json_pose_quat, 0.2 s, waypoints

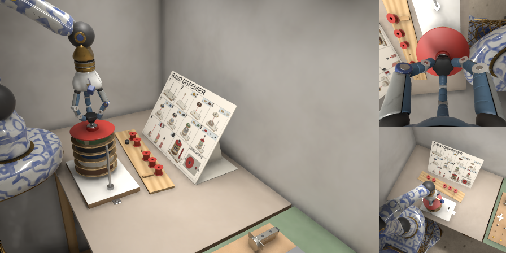R 314 -91 225, 0 -1 -100, -77 63 -1, 35, tips 0 -26 146, 23 14 146, -20 12 145. Base. Camera 64 -1044 676, 49 74 -46, 84 -54 4
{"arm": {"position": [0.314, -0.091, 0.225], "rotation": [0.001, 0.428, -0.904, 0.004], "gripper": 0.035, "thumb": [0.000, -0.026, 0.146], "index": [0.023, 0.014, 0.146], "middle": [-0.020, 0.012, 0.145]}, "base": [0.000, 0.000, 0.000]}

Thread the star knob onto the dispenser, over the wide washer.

{"arm": {"position": [0.314, -0.091, 0.217], "rotation": [0.001, 0.427, -0.904, 0.005], "gripper": 0.021, "thumb": [0.000, -0.010, 0.140], "index": [0.003, -0.002, 0.135], "middle": [-0.005, 0.003, 0.138]}}
